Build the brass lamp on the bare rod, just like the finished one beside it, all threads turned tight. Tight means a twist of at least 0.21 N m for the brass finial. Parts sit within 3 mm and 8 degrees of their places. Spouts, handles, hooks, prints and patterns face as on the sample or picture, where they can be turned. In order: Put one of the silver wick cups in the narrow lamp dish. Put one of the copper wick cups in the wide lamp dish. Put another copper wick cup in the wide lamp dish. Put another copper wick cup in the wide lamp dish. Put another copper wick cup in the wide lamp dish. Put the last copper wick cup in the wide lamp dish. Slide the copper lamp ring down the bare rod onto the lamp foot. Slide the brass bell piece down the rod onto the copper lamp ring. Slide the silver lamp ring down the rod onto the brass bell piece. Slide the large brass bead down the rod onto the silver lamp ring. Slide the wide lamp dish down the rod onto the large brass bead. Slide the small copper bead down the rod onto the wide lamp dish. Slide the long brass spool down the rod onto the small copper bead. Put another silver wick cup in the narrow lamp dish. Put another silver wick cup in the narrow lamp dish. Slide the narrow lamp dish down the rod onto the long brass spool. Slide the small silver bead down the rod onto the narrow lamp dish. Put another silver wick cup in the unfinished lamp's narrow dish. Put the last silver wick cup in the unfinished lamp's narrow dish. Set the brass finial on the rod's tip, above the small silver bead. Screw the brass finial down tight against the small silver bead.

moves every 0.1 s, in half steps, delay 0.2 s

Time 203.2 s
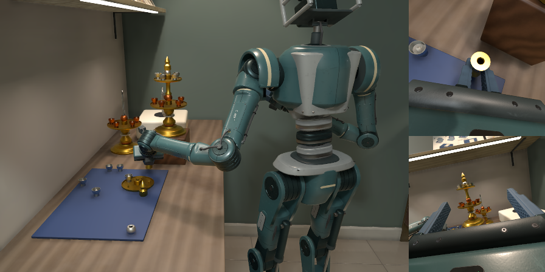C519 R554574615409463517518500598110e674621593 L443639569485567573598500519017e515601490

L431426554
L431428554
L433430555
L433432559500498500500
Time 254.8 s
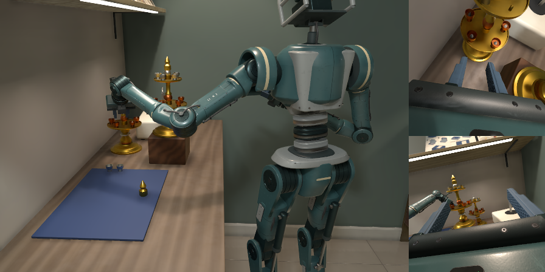C519 R555574630409463517518500598110e675621609 L412604594476572565594500535037e486588521

L480586427490464494500
L475584427490466494500
L470582430491466494500
L470574440493470495500
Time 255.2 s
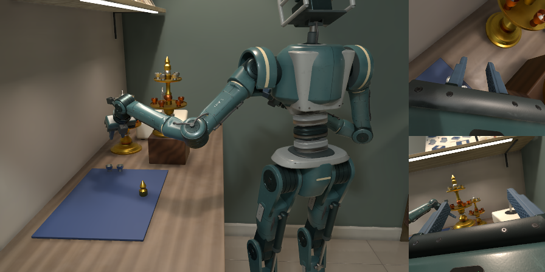C519 R555574630409463517518500598110e675621609 L409620580465577553583499556037e493593517

L474566453493476495500
L483548472e502512512
L494530489498494499500
L499514497
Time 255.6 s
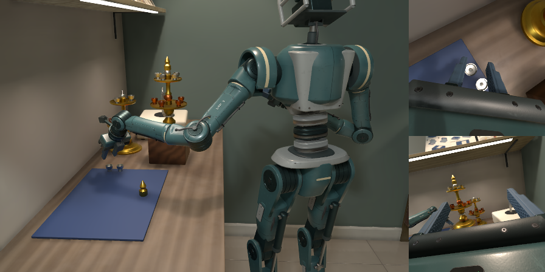C519 R555574630409463517518500598110e675621609 L403635568458581541570500571037e496595517

L500504500
hold
hold
L500506500
L500512500
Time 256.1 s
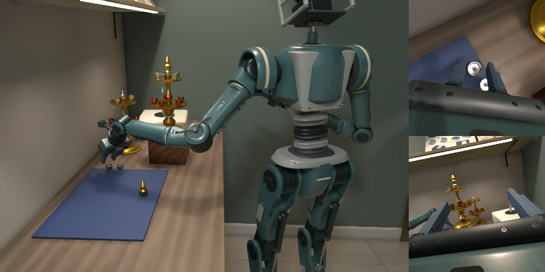C519 R555574630409463517518500598110e675621609 L403638567458581541569500572037e496597518

L500520500
L500524500
L500522500
L500516500
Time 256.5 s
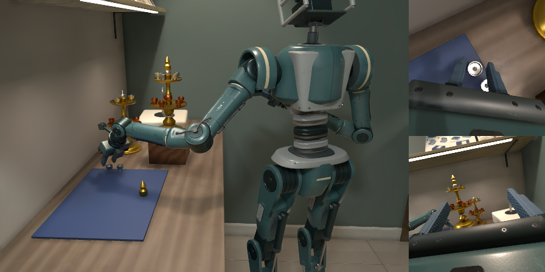C519 R555574630409463517518500598110e675621609 L403641567458581541569500572037e496598519

L500508500
hold
hold
L500500500500500500485
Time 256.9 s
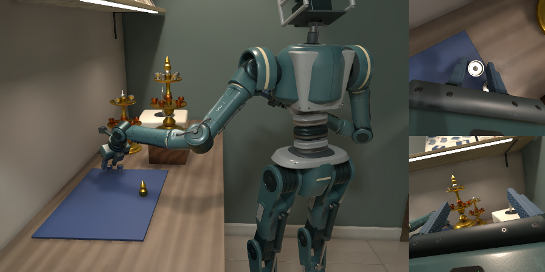C519 R555574630409463517518500598110e675621609 L403644567458581541569500572037e496598519

hold
hold
hold
hold
L500500500500500500494
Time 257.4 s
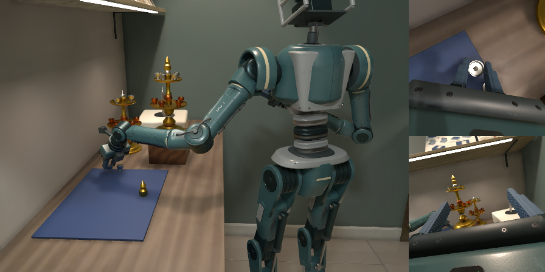C519 R555574630409463517518500598110e675621609 L403644567458581541569500572028e496598519

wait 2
L500488500
L498476504
L488464523500502500500
L478460549
L468462578500504500500
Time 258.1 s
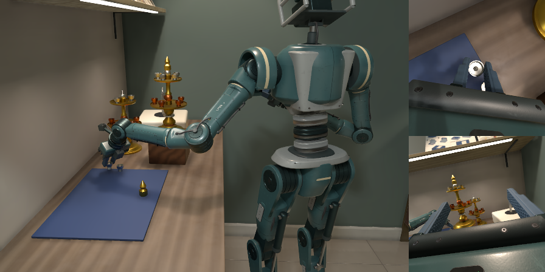C519 R555574630409463517518500598110e675621609 L402641568458581541569500572028e496598519

L464466593500504500500
L463456595500506500500e446470564
L468442590500508500500
L474428585500512500500
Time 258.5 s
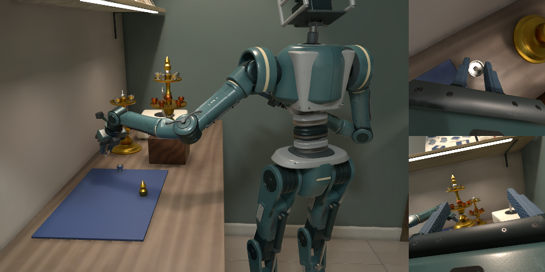C519 R555574630409463517519500598110e675621608 L395632588460581542572500569028e484591531

L481418574500514500500
L490408561502518501500
L502400548502520501500
L517396533500524500500e480458513
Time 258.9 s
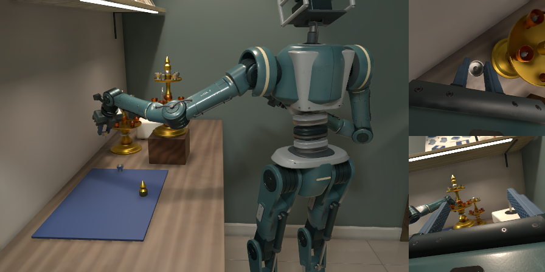C519 R555574630409463517519500598110e675621608 L390617602464581545578500563028e476583539

L532394522500528500500e486462503
L550400516500528500500e491468490
L562410519500528500500e494474487
L567436542500524500500e494482498
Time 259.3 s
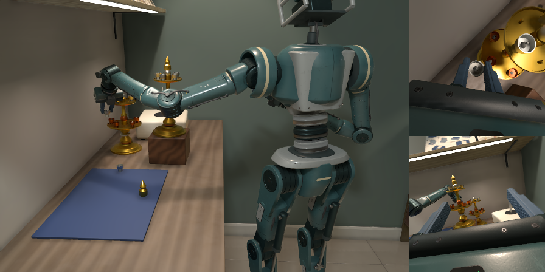C519 R555574630409463517518500598110e675621609 L395595609472581551588500548028e471574542

L564460571501518498500e493486517
L554478580501512498500
L541490575502508501500
L525504549502504501500
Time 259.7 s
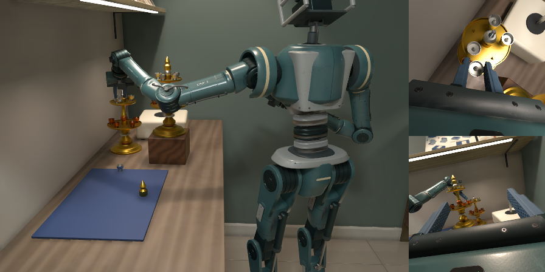C519 R555574630409463517519500598110e675621608 L409582620481581555594500533028e470569542

L510514523
L501512507
hold
hold
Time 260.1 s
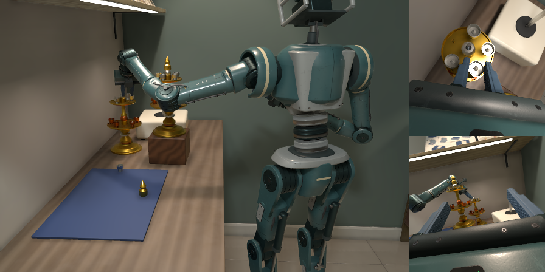C519 R555574630409463517519500598110e675621608 L413583629482581556595500531028e469569547

L500500500
hold
L502502501
L503502503
L501506503
L500512500
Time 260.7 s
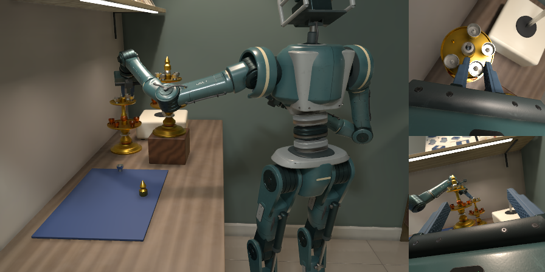C519 R555574630409463517518500598110e675621609 L414584629482581556595500531028e469570547

L501518498
L501520498
L500512500
hold
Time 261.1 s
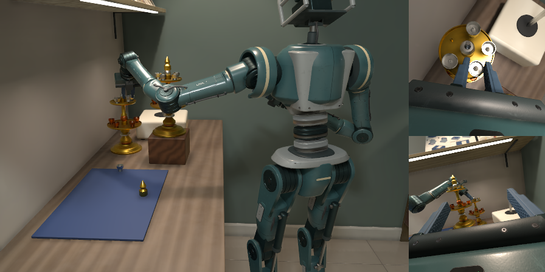C519 R555574630409463517518500598110e675621609 L414587629482581556595500531028e470571546

hold
hold
L498502499500500500511
hold
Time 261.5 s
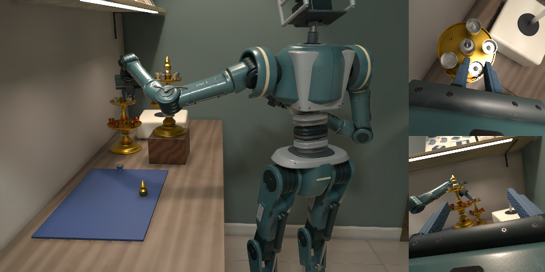C519 R555574630409463517518500598110e675621609 L414588629482581556595500531028e470571546

hold
hold
L502494501
L502484501
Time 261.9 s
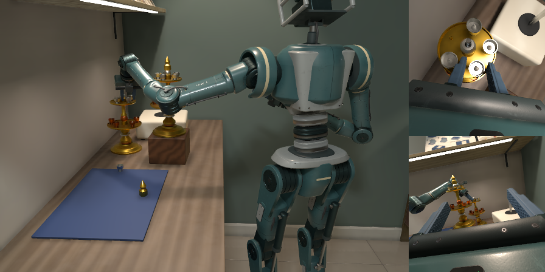C519 R555574630409463517518500598110e675621609 L414588629482581556595500531039e470571546

L499472493
L498464478498496499500
L499474461498490499500e502492475
L500496446498486499500e510514465
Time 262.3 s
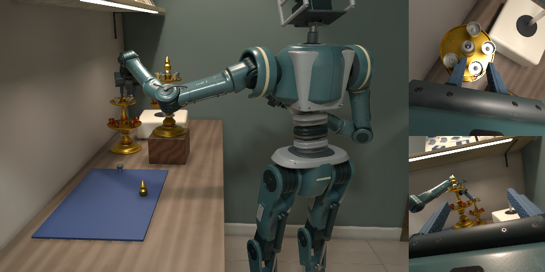C519 R555574630409463517518500598110e675621609 L414584628482581556595500531039e469570546

L501524438496484498500
L500542437496484498500
L498554435497484497500
L499564428497482497500
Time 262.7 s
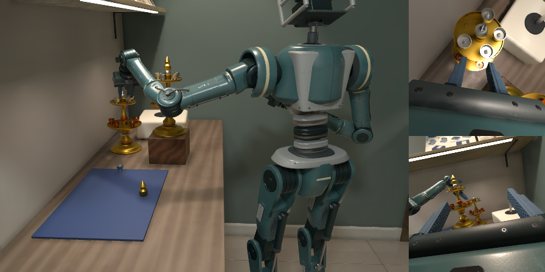C519 R555574630409463517518500598110e675621609 L414584616476582552591500541039e471572539

L499570422496480498500
L500572420496480498500
L500572420494480498500
L500572420494480498500
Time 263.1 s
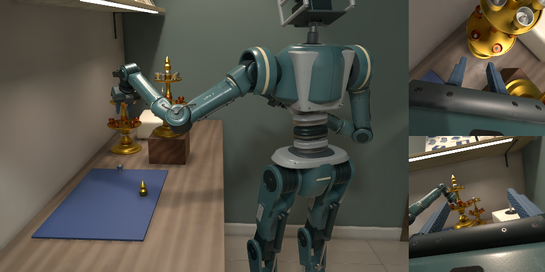C519 R555574630409463517518500598110e675621609 L413600598470584546583499555039e482588531

L501572423496480498500e549546475
L500576425497482497500e550542479
L501578429497482497500
L500584435496484498500
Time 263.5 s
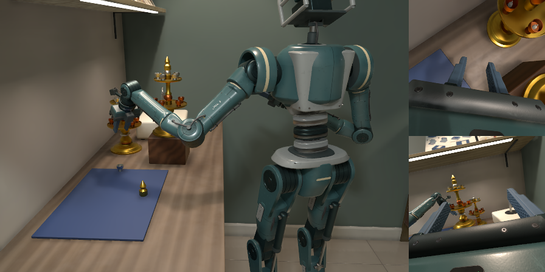C519 R555574630409463517518500598110e675621609 L414614583466585540576500565039e490596526

L500582446496486498500
L499574459498490499500
L500558474498494499500
L501540487
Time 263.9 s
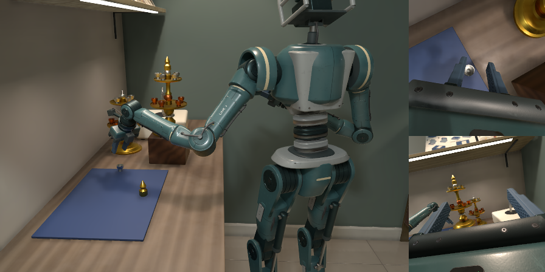C519 R555574630409463517518500598110e675621609 L413631570463586534568500574039e499602522

L502522496500498500500
hold
hold
hold
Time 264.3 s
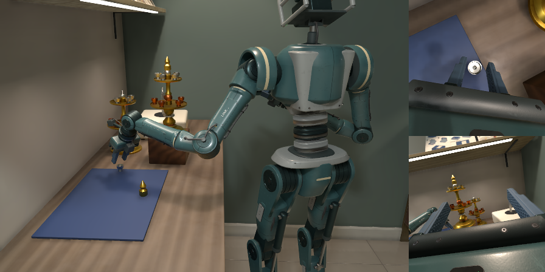C519 R555574630409463517518500598110e675621609 L414639567462587533566500575039e503605521

hold
L497506501
L497512501
L500520500e505508509
L501524498e507510509
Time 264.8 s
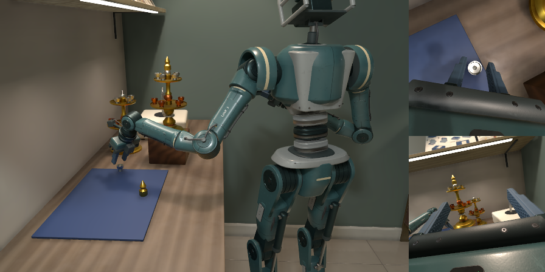C519 R555574630409463517518500598110e675621609 L413639567462587533566500575039e503605521

L500522500
L500516500
L500508500
hold
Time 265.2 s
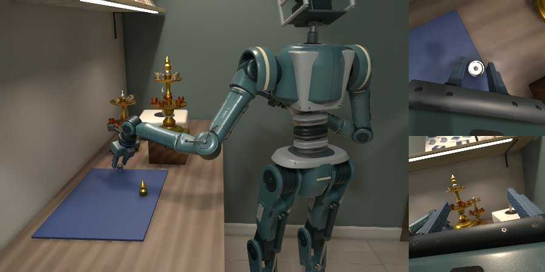C519 R555574630409463517518500598110e675621608 L413644567462587533566500575039e503606523

hold
L500500500500500500484
hold
hold
hold
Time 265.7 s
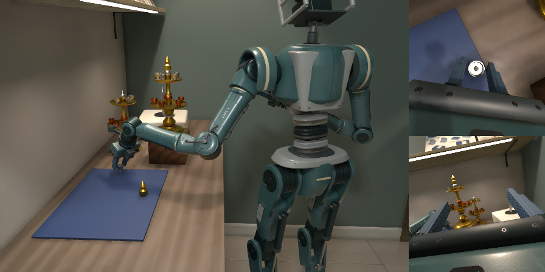C519 R555574630409463517518500598110e675621608 L413645567462587533566500575030e504606523

hold
L500500500500500500494
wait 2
L500490500
L499478502
L495458511
L491442522
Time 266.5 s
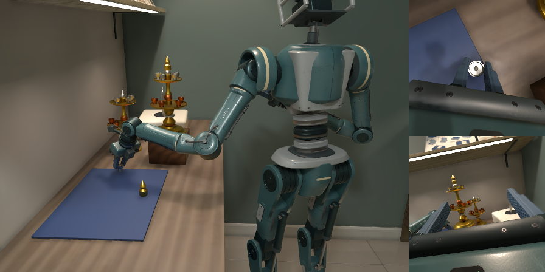C519 R555574630409463517518500598110e675621608 L413644567462587533566500575028e504606523

L483430541
L477424556
L473422560
L473422562e444464538
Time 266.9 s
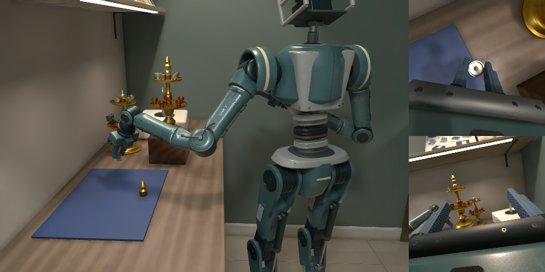C519 R555574630409463517518500598110e675621608 L411632572462587533566500575028e498603523

L473420562500498500500e444460542
L473420562
L473420562
L474422563
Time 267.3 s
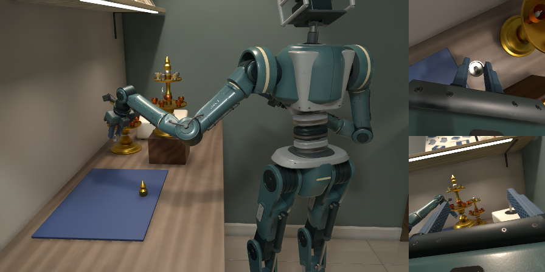C519 R555574630409463517519500598110e675621608 L406616586462587532566500575028e486594531

L475424561
L474426559502498501500
L476430555
L480436550e474446543
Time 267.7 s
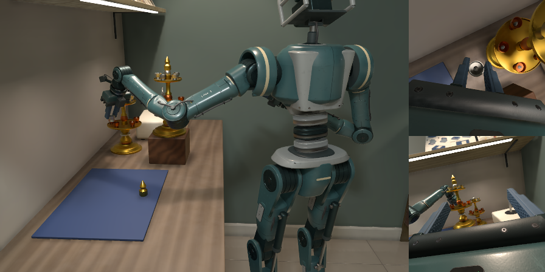C519 R555574630409463517519500598110e675621608 L400599599462587532565500576028e475581539

L483446543
L484456534
L488468525
L492478519
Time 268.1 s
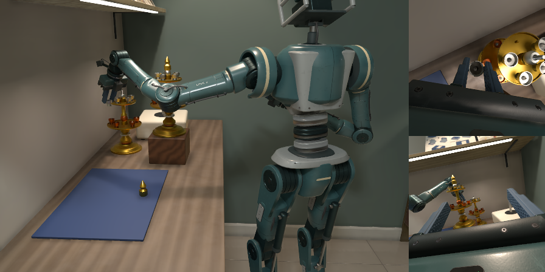C519 R555574630409463517519500598110e675621608 L395585610462587532565500576028e469569548

L498488510
hold
hold
hold
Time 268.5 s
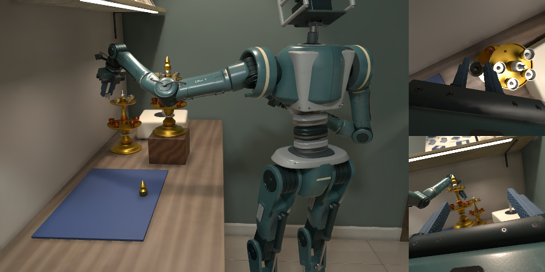C519 R555574630409463517518500598110e675621609 L394580614462587533565500576028e467565554

L499500502e498492495
Le496478483
L498498499500498500500e496466472
L501498498e495466474
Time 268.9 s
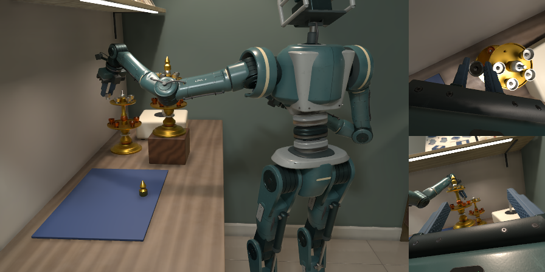C519 R555574630409463517518500598110e675621609 L394581614462587532565500576028e467565554

L501500498e496468479
Le499472480
Le500476485
Le498476488
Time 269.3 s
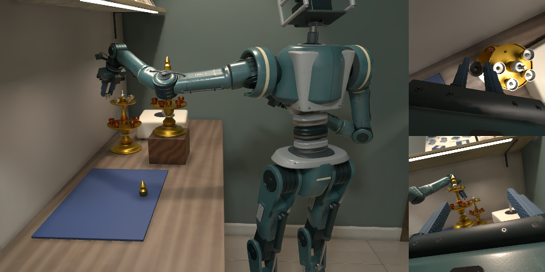C519 R555574630409463517519500598110e675621609 L394580614462587532564500577028e467558549

hold
Le499484491
Le499482493
Le499482491
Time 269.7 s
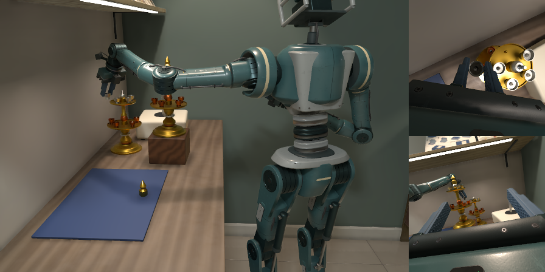C519 R555574630409463517519500598110e675621609 L394580614462587532564500577028e466554546

hold
Re500500500 Le500486496
hold
Re499502502 L499498497e502488496
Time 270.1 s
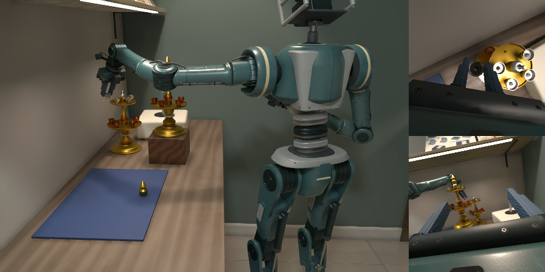C519 R555574630409463517519500598110e675621608 L394580614462587532564500576028e466549545

Le503490499
hold
Re500502500 Le501488498
hold
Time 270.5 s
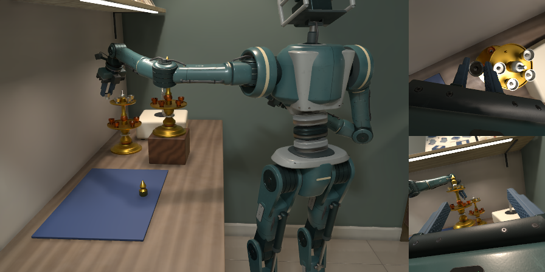C519 R555574630409463517518500598110e675621608 L394580614462587532564500577028e467548544

Re502502501 Le501486498
hold
Le502486501
hold
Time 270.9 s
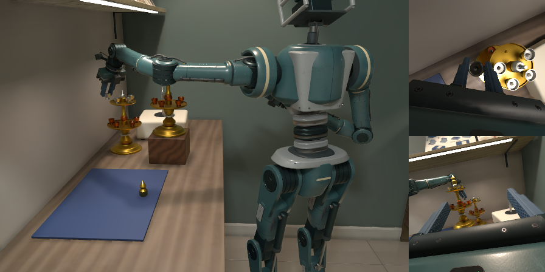C519 R555574630409463517518500598110e675621608 L394580614462587532564500577028e467546544

Le503488499
hold
Le503490499
hold
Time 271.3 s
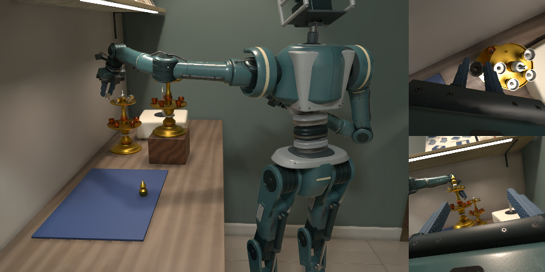C519 R555574630409463517518500598110e675621609 L394580614462587532564500577028e467543543

hold
hold
hold
L496496505
L490492513
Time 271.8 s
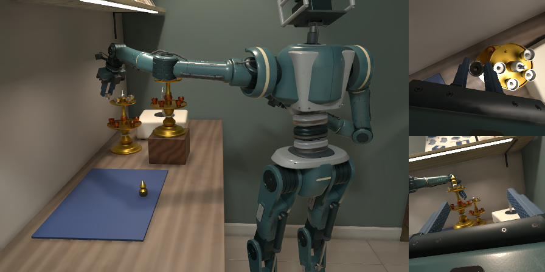C519 R555574630409463517518500598110e675621609 L394580614462587532564500576028e467542543

L482496534
L476502553
L481506572
L497508583
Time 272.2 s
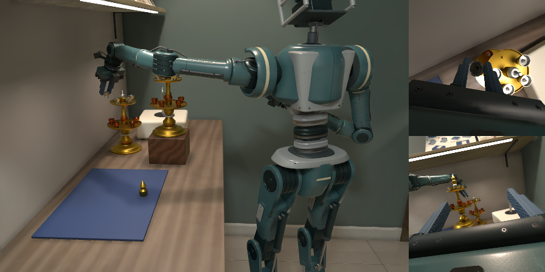C519 R555574630409463517519500598110e675621609 L390580621462587532565500576028e466538553

L518510572
L534510550
L528512527e501494498
L514516508
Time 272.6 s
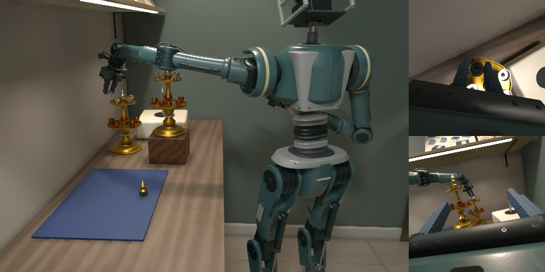C519 R555574631409463517519500598110e675621608 L392582635462587532564500576028e467536565

L504512502
hold
hold
hold
